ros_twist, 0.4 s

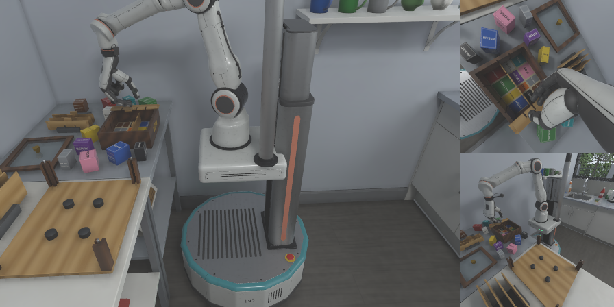R 474 -177 918, -54 -23 -81, 78 23 -58, 23, tips 22 44 176, 34 89 178, 9 88 178, -14 57 93, -30 55 85. Base. Camera 106 1062 1441, -3 -83 -55, -100 5 -1

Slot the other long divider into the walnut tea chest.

twist: {linear: {x: 0.030, y: 0.031, z: -0.008}, angular: {x: -0.27, y: 0.43, z: 1.45}}
gripper: {position: 0.023}
thumb: {thumb_x: 0.000, thumb_y: 0.000, thumb_z: 0.000}
index: {index_x: 0.000, index_y: 0.000, index_z: 0.000}
middle: {middle_x: 0.000, middle_y: 0.000, middle_z: 0.000}
ring: {ring_x: 0.000, ring_y: 0.000, ring_z: 0.000}
little: {little_x: 0.000, little_y: 0.000, little_z: 0.000}
cmd_vel: {linear: {x: 0.000, y: 0.000}, angular: {z: 0.000}}
